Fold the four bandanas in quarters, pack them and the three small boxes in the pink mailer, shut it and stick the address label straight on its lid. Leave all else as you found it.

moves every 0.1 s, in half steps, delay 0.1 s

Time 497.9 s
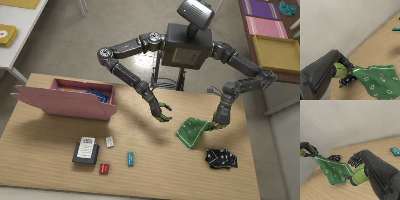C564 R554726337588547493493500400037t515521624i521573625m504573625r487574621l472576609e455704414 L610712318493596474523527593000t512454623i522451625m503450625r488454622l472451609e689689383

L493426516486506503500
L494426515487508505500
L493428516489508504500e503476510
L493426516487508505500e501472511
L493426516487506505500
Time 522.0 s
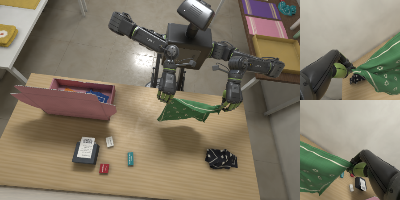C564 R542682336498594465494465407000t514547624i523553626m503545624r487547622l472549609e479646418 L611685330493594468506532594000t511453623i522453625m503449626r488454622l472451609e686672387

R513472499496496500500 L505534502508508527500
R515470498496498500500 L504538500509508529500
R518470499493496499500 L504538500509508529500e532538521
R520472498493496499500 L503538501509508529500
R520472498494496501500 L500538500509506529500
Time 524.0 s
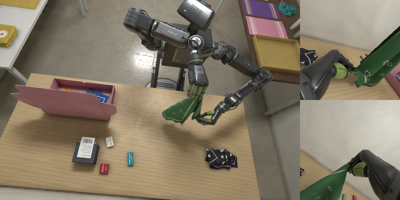C564 R573660332505584447507446416000t514547624i523553626m503545624r487547622l472549609e499637413 L594729330408538506507502600000t511453623i522454624m503449626r488454622l473451609e701711396

R519492501 L474520503506502515500
R508494502 L488510502
hold
hold
hold
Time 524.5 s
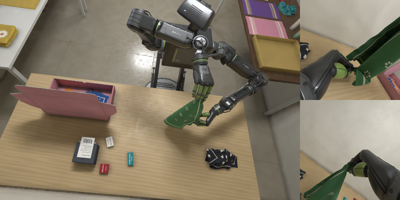C564 R576659331505584446508446416000t514547624i523553626m503545624r487547622l472549609e501636412 L591731330405531508508500600000t511453623i522454624m503449626r488454622l473451609e699715394

hold
hold
L497498499
R496496505
hold
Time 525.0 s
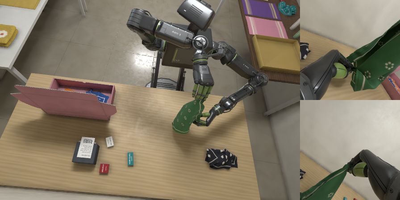C564 R576659331505584446508446416000t514547624i523553626m503545624r487547622l472549609e501636412 L591732330405531507508500600000t511453623i522454624m503449626r488454622l473451609e699715394

hold
hold
Lt508473486r500499500
Lt506486493i498504498m501502497r499493501l498494501
Lt505509500i499488501m501488501r499480502l498487501
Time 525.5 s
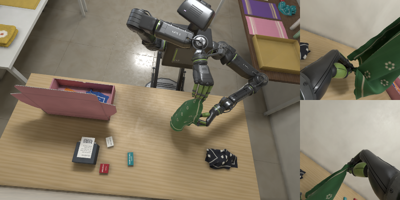C564 R576659332505584446508446416000t514547624i523553626m503545624r487547622l472549609e501636412 L591731330405531507508500600000t511453623i521454624m503449626r487452622l472450609e699715394

Lt505518502i500479502m500483500r500481500l500481500
Lt506524502i500475501m500488500l501485500
Lt504521502i500481500m501490499r501492499
Lt500510500i500493499l501494499
Lt500502500i500499500
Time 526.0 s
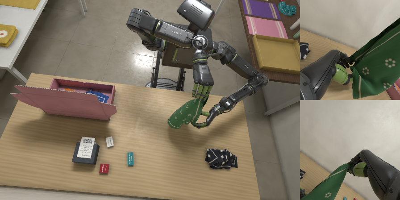C564 R576659332505584446508446416000t514547624i523553626m503545624r487547622l472549609e501636412 L591732330405531507508500600034t516478624i521428625m504431625r488430622l472430610e699715394

Lt499499500m500499500
Ll500499500
Li500501500
hold
hold
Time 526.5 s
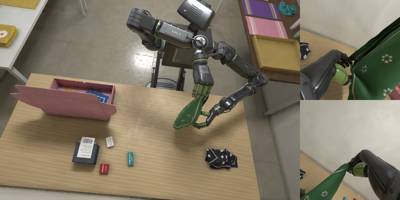C564 R576659332505584446508446416000t514547624i523553626m503545624r487547622l472549609e501636412 L591732330405531507508500600033t515477624i521429625m504429625r488429622l472427609e699715394

hold
L501498502
L510500501499500503500
L520500503
L525500504501500502500
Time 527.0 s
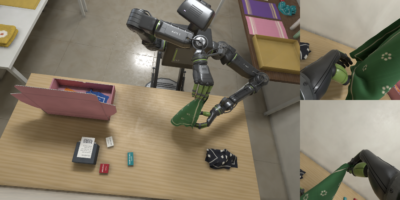C564 R576659332505584446508446416000t514547624i523553626m503545624r487547622l472549609e501636412 L592732330405530507508500600033t515477624i521430625m504429625r488429622l472427609e700714395

L529498502500498504500e512482518
L530498501500498504500e512520525
L536500503501502506500e513548536
R498498501 L539500504501502506500e511546537
L531500503500500504500e509530529
